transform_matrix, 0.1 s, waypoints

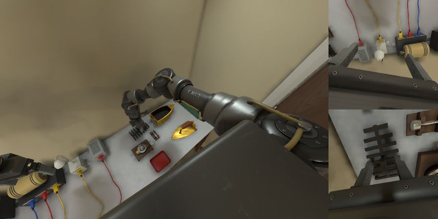R 557 -91 45, -1 1 -100, -97 -24 1, 50. L 410 330 300, 0 0 -100, 26 97 0, 110. Base. Camera 116 -38 760, 54 -32 -78, -51 -86 0
right matrix: 0.238 -0.971 -0.010 0.557 -0.971 -0.238 0.005 -0.091 -0.008 0.009 -1.000 0.045; gripper: 0.050
left matrix: -0.965 0.260 0.000 0.410 0.260 0.965 -0.005 0.330 -0.002 -0.004 -1.000 0.300; gripper: 0.110
base: 0.000 0.000 0.000

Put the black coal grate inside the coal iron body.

right matrix: 0.238 -0.971 -0.002 0.557 -0.971 -0.238 0.002 -0.090 -0.002 0.001 -1.000 0.045
left matrix: -0.968 0.252 0.001 0.411 0.252 0.968 -0.003 0.330 -0.001 -0.003 -1.000 0.300
